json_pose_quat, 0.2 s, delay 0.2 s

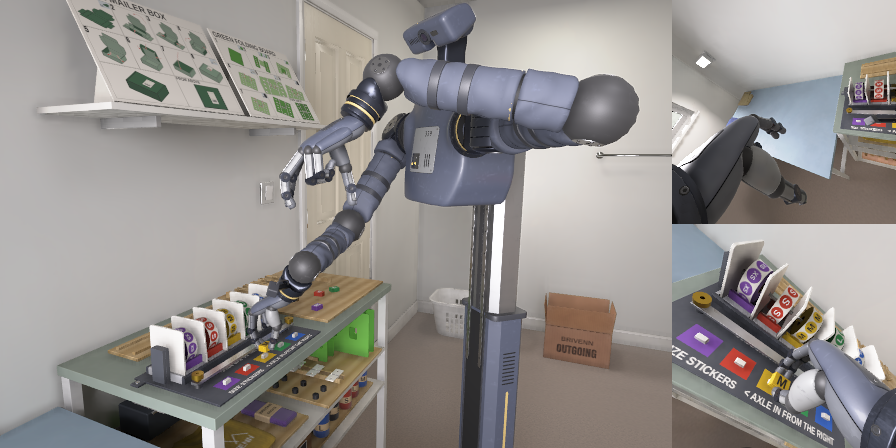R 538 21 41, -1 1 -100, 72 -69 -1, 16, tips 15 31 124, 23 62 125, 6 61 125, -10 43 56, -22 42 51. L 481 328 416, 0 0 -100, -100 0 0, 90, tips 15 6 124, 24 -99 125, 7 -99 125, -10 -40 66, -21 -39 60. Base. Camera 678 1040 492, -29 -94 -16, -95 30 0
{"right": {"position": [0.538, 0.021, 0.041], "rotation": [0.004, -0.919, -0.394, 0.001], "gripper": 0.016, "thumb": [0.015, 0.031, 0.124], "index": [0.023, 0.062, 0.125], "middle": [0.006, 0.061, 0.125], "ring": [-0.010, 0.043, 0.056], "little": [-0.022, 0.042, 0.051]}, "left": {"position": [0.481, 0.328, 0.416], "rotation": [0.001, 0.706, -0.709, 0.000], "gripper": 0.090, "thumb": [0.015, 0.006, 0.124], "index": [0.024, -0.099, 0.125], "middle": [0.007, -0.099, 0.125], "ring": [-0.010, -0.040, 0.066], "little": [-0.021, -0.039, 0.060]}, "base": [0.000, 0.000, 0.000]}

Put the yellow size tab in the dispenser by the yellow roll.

{"right": {"position": [0.538, 0.020, 0.037], "gripper": 0.001, "thumb": [0.017, 0.051, 0.117], "index": [0.022, 0.053, 0.122], "middle": [0.005, 0.051, 0.120], "little": [-0.021, 0.041, 0.052]}, "left": {"position": [0.481, 0.328, 0.415], "ring": [-0.010, -0.041, 0.065], "little": [-0.021, -0.039, 0.059]}}
